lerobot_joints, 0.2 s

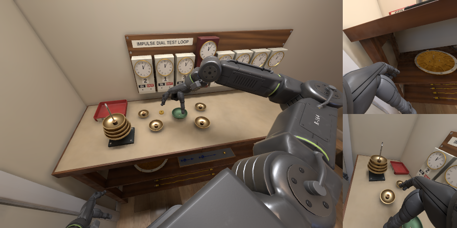R joints 108 86 -96 126 102 -58 22, 420 -251 997, -11 29 -95, 92 40 1, 81, tips 13 -11 103, 20 88 105, 5 90 105, -8 34 55, -19 34 49. L joints -28 21 -8 134 20 -59 31, 335 139 705, 1 -43 -90, -100 -5 1, 81, tips 13 10 103, 18 -89 104, 3 -89 105, -11 -90 102, -24 -88 86. Torso joints 638. Base. Head -33 44. Camera 120 -46 1312, 60 -39 -70, -55 -83 0
{"right_j1.pos": 108.0, "right_j2.pos": 86.4, "right_j3.pos": -95.9, "right_j4.pos": 126.2, "right_j5.pos": 101.9, "right_j6.pos": -57.9, "right_j7.pos": 22.2, "right_grip.pos": 100, "right_thumb_x.pos": 12.6, "right_thumb_y.pos": -10.7, "right_thumb_z.pos": 103.1, "right_index_x.pos": 20.1, "right_index_y.pos": 88.2, "right_index_z.pos": 104.6, "right_middle_x.pos": 5.5, "right_middle_y.pos": 89.6, "right_middle_z.pos": 105.2, "right_ring_x.pos": -8.4, "right_ring_y.pos": 34.2, "right_ring_z.pos": 54.9, "right_little_x.pos": -18.6, "right_little_y.pos": 33.7, "right_little_z.pos": 49.1, "left_j1.pos": -28.0, "left_j2.pos": 20.9, "left_j3.pos": -8.2, "left_j4.pos": 133.6, "left_j5.pos": 19.7, "left_j6.pos": -58.7, "left_j7.pos": 31.3, "left_grip.pos": 100, "left_thumb_x.pos": 12.6, "left_thumb_y.pos": 10.3, "left_thumb_z.pos": 103.3, "left_index_x.pos": 17.7, "left_index_y.pos": -89.0, "left_index_z.pos": 104.3, "left_middle_x.pos": 3.4, "left_middle_y.pos": -89.5, "left_middle_z.pos": 105.3, "left_ring_x.pos": -10.6, "left_ring_y.pos": -90.1, "left_ring_z.pos": 102.1, "left_little_x.pos": -23.7, "left_little_y.pos": -87.9, "left_little_z.pos": 85.7, "t1.pos": 638.5, "forward.pos": 0.0, "left.pos": 0.0, "turn_left.pos": 0.0, "pan.pos": -33.5, "tilt.pos": 44.3}

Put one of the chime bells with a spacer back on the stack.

{"right_j1.pos": 104.5, "right_j2.pos": 97.7, "right_j3.pos": -98.1, "right_j4.pos": 127.0, "right_j5.pos": 101.5, "right_j6.pos": -56.4, "right_j7.pos": 13.7, "right_grip.pos": 100, "right_thumb_x.pos": 12.8, "right_thumb_y.pos": -10.3, "right_thumb_z.pos": 103.6, "right_index_x.pos": 20.2, "right_index_y.pos": 88.9, "right_index_z.pos": 104.4, "right_middle_x.pos": 5.4, "right_middle_y.pos": 89.3, "right_middle_z.pos": 105.1, "right_ring_x.pos": -8.4, "right_ring_y.pos": 34.2, "right_ring_z.pos": 54.3, "right_little_x.pos": -18.5, "right_little_y.pos": 33.8, "right_little_z.pos": 48.9, "left_j1.pos": -28.0, "left_j2.pos": 20.8, "left_j3.pos": -8.2, "left_j4.pos": 133.6, "left_j5.pos": 19.6, "left_j6.pos": -58.7, "left_j7.pos": 31.4, "left_grip.pos": 100, "left_thumb_x.pos": 12.6, "left_thumb_y.pos": 10.3, "left_thumb_z.pos": 103.3, "left_index_x.pos": 17.8, "left_index_y.pos": -89.0, "left_index_z.pos": 104.3, "left_middle_x.pos": 3.4, "left_middle_y.pos": -89.5, "left_middle_z.pos": 105.3, "left_ring_x.pos": -10.6, "left_ring_y.pos": -90.1, "left_ring_z.pos": 102.1, "left_little_x.pos": -23.7, "left_little_y.pos": -87.9, "left_little_z.pos": 85.7, "t1.pos": 638.2, "forward.pos": -0.1, "left.pos": 0.1, "turn_left.pos": 0.0, "pan.pos": -33.5, "tilt.pos": 44.3}
